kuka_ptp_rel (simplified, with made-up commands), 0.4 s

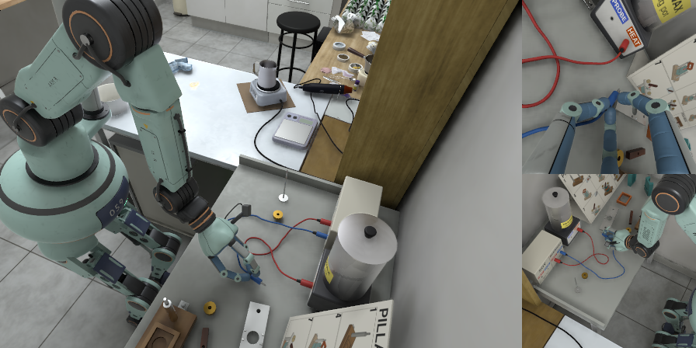R joints 10 35 135 10 -51 63, 483 -129 45, 75 -28 -60, -3 -92 38, 12, tips 0 -7 145, 20 11 147, -9 8 146. Torso joints 253. Base. Camera 563 -449 745, -14 66 -74, 97 24 4

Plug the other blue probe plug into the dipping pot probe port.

PTP_REL {A1 -4.40, A2 -1.47, A3 -6.63, A4 -1.98, A5 7.80, A6 -2.05}
GRIP(0.0)
